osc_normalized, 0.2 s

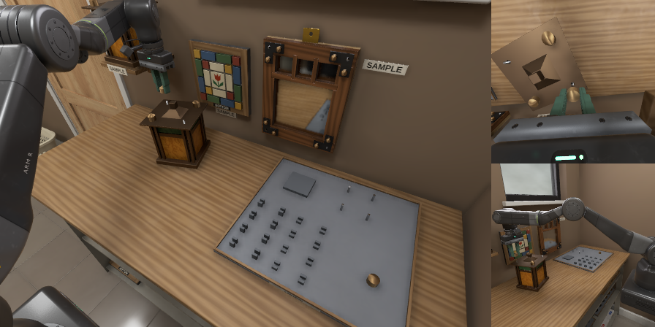R 738 321 232, 0 0 -100, 3 100 0, 24. Base. Camera 187 -341 596, 64 40 -66, 51 -86 -3

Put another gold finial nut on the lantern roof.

[-0.001, -0.009, -0.077, 0.000, 0.000, 0.000, 1.00, 0.000, 0.000, 0.000]
